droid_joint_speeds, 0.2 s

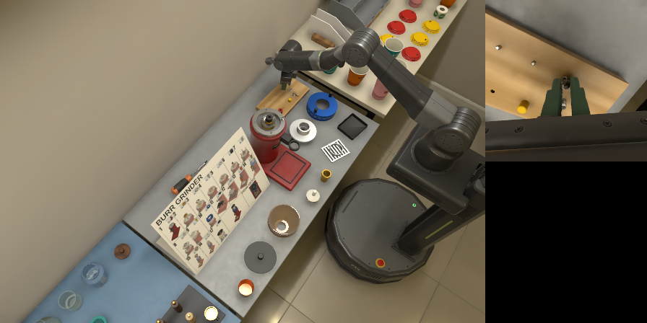R joints -3 78 45 0 57 -27, 751 -29 46, 0 0 -100, 50 -86 0, 11. Torso joints 532. Base. Camera 235 1036 1450, 27 -39 -88, -79 -61 3

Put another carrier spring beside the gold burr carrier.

[0.00, 0.01, -0.02, 0.00, 0.02, 0.00, 0.93, 0.000, 0.000, 0.000, 0.00]
